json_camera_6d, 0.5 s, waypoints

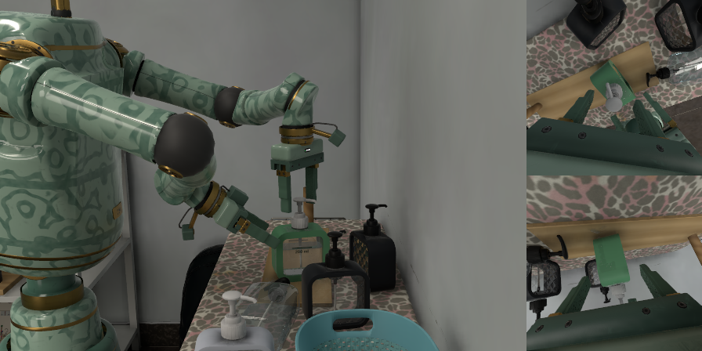R 8 115 1298, 80 50 31, -22 -24 95, 88. L 71 52 1295, 4 97 22, -66 19 -73, 70. Base. Camera 1260, -3 -97 -22
{"right": {"position": [0.008, 0.115, 1.298], "rotation": [-0.553, 0.829, 0.088, -0.215, -0.244, 0.946], "gripper": 0.088}, "left": {"position": [0.071, 0.052, 1.295], "rotation": [0.754, 0.118, -0.646, -0.655, 0.193, -0.730], "gripper": 0.070}, "base": [0.000, 0.000, 0.000]}

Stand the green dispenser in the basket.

{"right": {"position": [0.003, 0.066, 1.288], "rotation": [-0.712, 0.702, -0.009, -0.238, -0.229, 0.944], "gripper": 0.088}, "left": {"position": [0.073, -0.022, 1.339], "rotation": [0.760, 0.116, -0.639, -0.649, 0.186, -0.738], "gripper": 0.070}, "base": [0.000, 0.000, 0.000]}
